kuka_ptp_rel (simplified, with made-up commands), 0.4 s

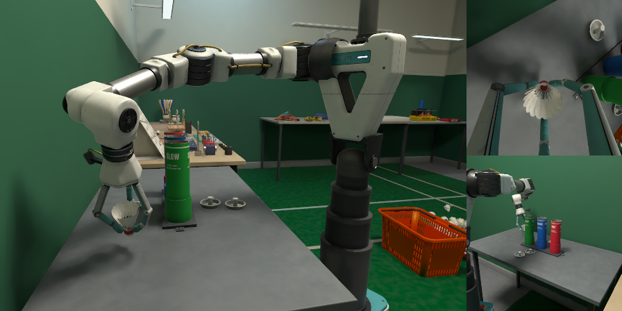R joints 91 15 -115 43 -86 89 27, 656 -189 63, -17 -33 -93, -98 0 18, 24, tips 0 -20 199, 16 9 198, -16 9 198. Torso joints 318. Base. Camera 876 490 374, -61 -77 -20, -79 62 2

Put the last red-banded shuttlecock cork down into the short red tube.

PTP_REL {A1 9.66, A2 8.79, A3 -1.17, A4 14.66, A5 2.42, A6 4.12, A7 3.33}
GRIP(8.0)
SET_thumb({thumb_x 0.0, thumb_y 1.4, thumb_z -0.3})
SET_index({index_x -0.9, index_y -0.4, index_z 0.1})
SET_middle({middle_x 2.8, middle_y -1.8, middle_z 0.1})
